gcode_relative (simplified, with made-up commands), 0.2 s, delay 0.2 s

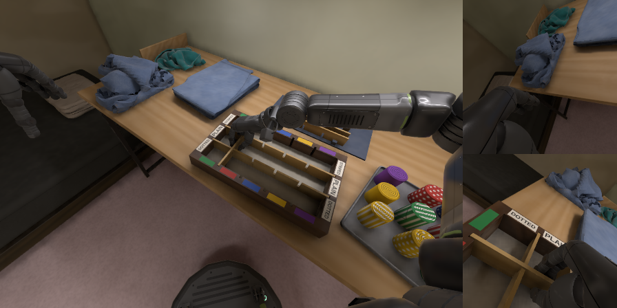R 514 -125 23, -2 14 -99, 69 72 9, 1, tips 14 40 123, 24 56 125, 6 56 125, -10 43 56, -22 42 51. L 495 285 237, 0 0 -100, -100 0 0, 96, tips 15 12 123, 21 -106 124, 4 -106 125, -13 -107 122, -28 -104 102. Base. Head -11 43. Camera 152 -16 467, 60 -14 -79, -19 -98 3

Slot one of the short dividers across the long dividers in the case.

T1 G91 G1 X-0.8 Y0.5 Z0.1 A0.0 B0.0 C0.0 S7.9
T1 M100 (thumb) 0.0 -2.6 -0.2
T1 M100 (index) 0.2 2.2 -0.8
T1 M100 (middle) 0.2 1.2 0.0
